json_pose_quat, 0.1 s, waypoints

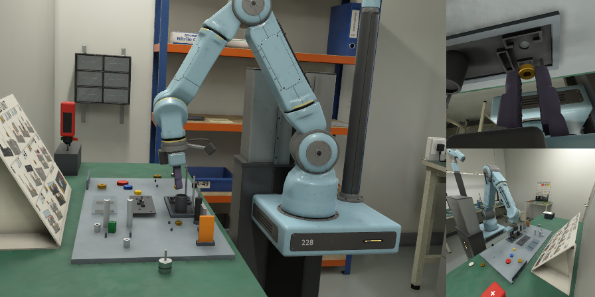R 36 -355 65, 0 16 -99, -100 0 0, 14. Base. Camera 1244 -527 383, -96 23 -18, 22 97 6
{"arm": {"position": [0.036, -0.355, 0.065], "rotation": [0.056, -0.705, 0.705, 0.054], "gripper": 0.014}, "base": [0.000, 0.000, 0.000]}

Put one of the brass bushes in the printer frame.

{"arm": {"position": [0.036, -0.355, 0.061], "rotation": [0.057, -0.702, 0.708, 0.054], "gripper": 0.008}}
